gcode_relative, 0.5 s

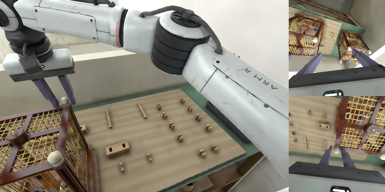R 559 55 314, 21 -1 -98, 8 100 0, 39. L 340 382 430, 47 18 -87, -35 94 0, 128. Base. Head -25 37. Camera 149 -37 587, 72 -34 -60, -42 -91 0

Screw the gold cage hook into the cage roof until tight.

T1 G91 G1 X-0.6 Y-1.9 Z18.9
